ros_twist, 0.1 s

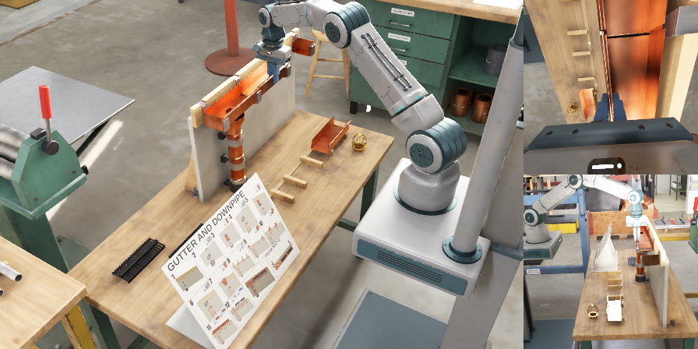R 676 -247 357, 2 0 -100, 100 0 2, 7. Base. Camera -133 1072 1211, 43 -64 -64, -85 -53 -4

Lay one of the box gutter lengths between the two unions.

twist: {linear: {x: 0.002, y: 0.000, z: -0.018}, angular: {x: 0.00, y: 0.00, z: 0.00}}
gripper: {position: 0.000}
cmd_vel: {linear: {x: 0.000, y: 0.000}, angular: {z: 0.00}}
